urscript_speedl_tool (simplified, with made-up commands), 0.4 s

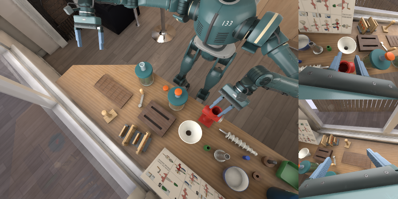R -353 482 470, -18 71 -68, -97 1 26, 110. L 222 640 169, -57 72 -40, -58 0 81, 39. Base. Camera 885, -13 93 34, 99 14 0

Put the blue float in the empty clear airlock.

right: speedl(in_tool([0.000, 0.000, 0.000, 0.00, 0.00, 0.00]), a=5)
right: rq_move(0)
left: speedl(in_tool([-0.081, -0.217, 0.024, 0.24, -0.01, -0.23]), a=5)
left: rq_move(164)
set_base([0.000, 0.000, 0.000])
